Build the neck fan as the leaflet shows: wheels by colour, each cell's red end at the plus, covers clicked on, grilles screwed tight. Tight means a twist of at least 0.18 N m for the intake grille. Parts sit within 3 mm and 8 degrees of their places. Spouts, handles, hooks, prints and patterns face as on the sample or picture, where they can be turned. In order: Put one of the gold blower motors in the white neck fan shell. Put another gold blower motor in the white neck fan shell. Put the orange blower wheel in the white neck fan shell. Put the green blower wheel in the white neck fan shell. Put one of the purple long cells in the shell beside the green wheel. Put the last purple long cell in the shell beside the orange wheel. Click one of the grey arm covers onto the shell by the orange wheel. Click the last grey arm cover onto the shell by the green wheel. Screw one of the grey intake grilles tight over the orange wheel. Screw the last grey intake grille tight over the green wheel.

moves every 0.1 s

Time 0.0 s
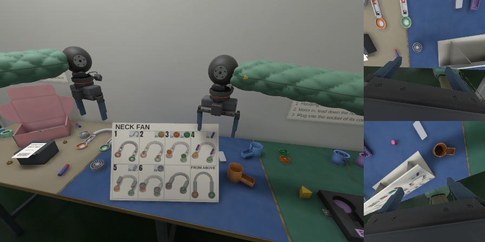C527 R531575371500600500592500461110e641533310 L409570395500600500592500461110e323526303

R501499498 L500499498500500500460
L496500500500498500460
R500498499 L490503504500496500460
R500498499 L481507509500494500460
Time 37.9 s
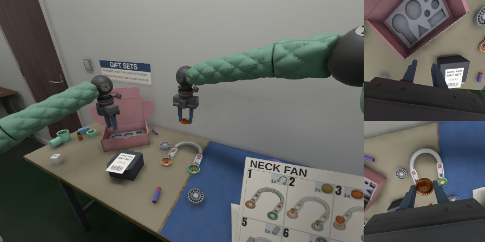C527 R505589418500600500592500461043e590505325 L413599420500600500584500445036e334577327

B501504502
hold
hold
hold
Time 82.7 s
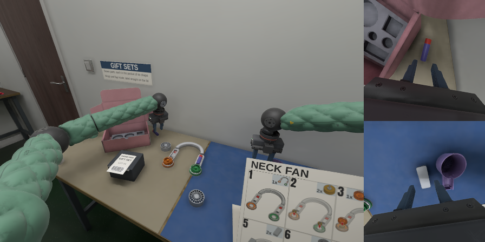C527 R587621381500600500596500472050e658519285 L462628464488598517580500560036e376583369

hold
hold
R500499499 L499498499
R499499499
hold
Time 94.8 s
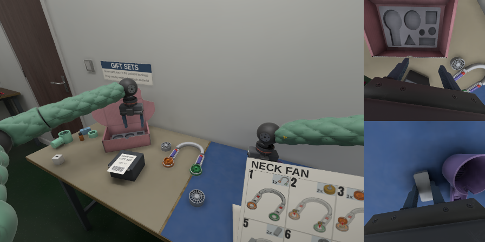C527 R587637381500600500596500472031e657527290 L436604434500600500600500507076e346570347

R500483499
R498471499
R493463500e494488502
R482460505500501500500e487484508
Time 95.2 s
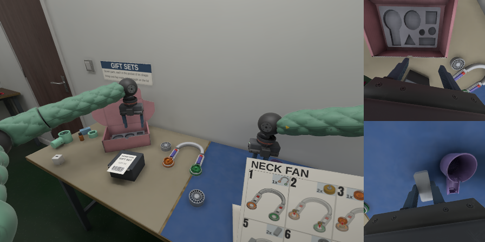C527 R585624382500600500596500472031e657522288 L436604434500600500600500507076e346570347

R471463509e479485517 Le504499504
R460470514500501500500e472489526
R454481515500501500500e468496532
R450490516500502501500e465499534
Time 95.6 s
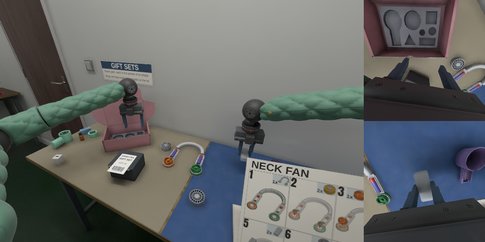C527 R568614388500600499595499470031e648516296 L436604435500600500600500507076e346569347

R450494516
R450497516501501500500
R449499516501501500500e459507535
R449499516e457507534
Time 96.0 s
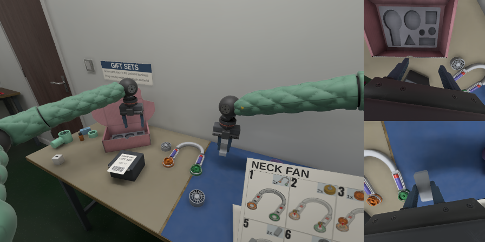C527 R546614396500600499595500468031e632516309 L436604434500600500600500507076e346569347

R450498515500501500500e458509531
R449498516e456511530
R450498516501501500500e455511528
R451498515501502501500e455511526
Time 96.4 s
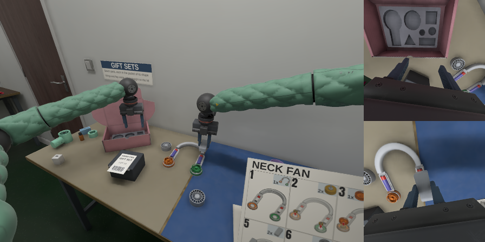C527 R524613403500600499594499467031e615517320 L436604434500600500600500507076e347569347

R451499515e454513525
R450501516e450515525
R450504516501501500500e449519524
R452509515e449523523
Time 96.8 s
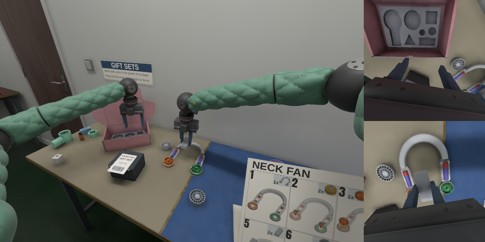C527 R503615411500600500594500465031e597520329 L436604434500600500600500507076e347569347

R457516514501501500500e452526520
R468523510500501500500
R479526506500501500500
R490522502501501501500
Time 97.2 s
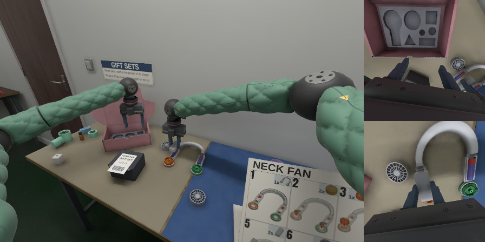C527 R491625415500600499593499464031e582528335 L437604434500600500600500507076e348569347

R497516499501501501500
R501507498
hold
hold
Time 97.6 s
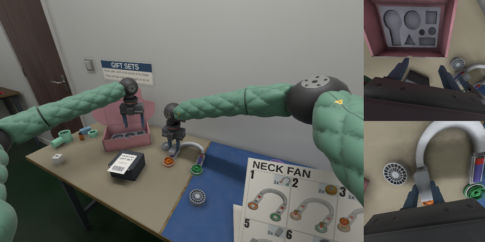C527 R490629415500600500593500463031e582531336 L437604434500600500600500507076e347569347

R500503499499500498500
R500507500499500496500
R500509500499500495500
R500506499499500495500
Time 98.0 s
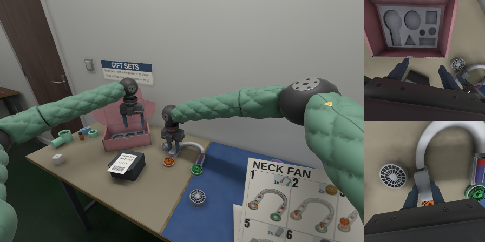C527 R490632416505600498593494463031e578532337 L437604434500600500600500507076e347569347

R500504498
R500502498
R502501499
R503499499
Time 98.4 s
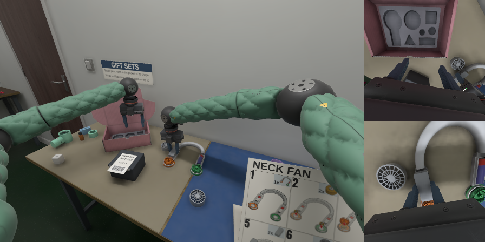C527 R490634415507600497593493463031e576533338 L437604434500600500600500507076e347569347

R503499498
R502500498501500502500
R501500498501500505500
R501500499502500506500
